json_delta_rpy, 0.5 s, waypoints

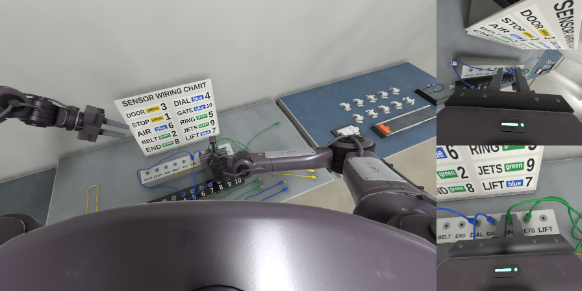R 432 44 101, 67 24 -70, 34 -94 0, 12. L 446 365 248, 22 -66 -72, 54 -53 65, 28. Base. Head 0 60. Camera 121 2 707, 50 0 -87, 0 -100 0

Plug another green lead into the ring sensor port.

{"right": {"position": {"x": -3.2, "y": -1.1, "z": -17.6}, "rotation": {"roll": -0.2, "pitch": 0.2, "yaw": 0.1}, "grip": 0.00}, "left": {"position": {"x": 0.5, "y": 0.6, "z": -0.5}}, "base": {"forward": -0.1, "left": 0.2, "turn_left": 0.0}, "head": {"pan": -0.1, "tilt": 0.0}}
